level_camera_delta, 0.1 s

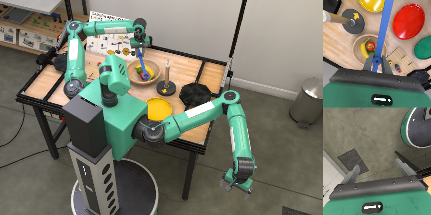R 381 1399 730, 0 100 0, -84 0 55, 110. L -84 1334 1593, -1 100 0, -97 -1 -23, 26. Base. Camera 1584, 3 75 66, 100 -4 0

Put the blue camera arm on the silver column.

R500500500500500500500 L545474487500517499474
